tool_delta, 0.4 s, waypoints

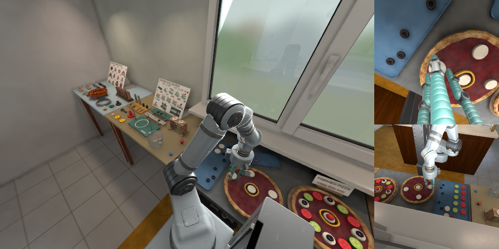R 257 690 412, -1 100 1, 74 0 67, 42. Base. Camera 760, 0 63 78, 100 0 0

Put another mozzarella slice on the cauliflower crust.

R380461501501499500498
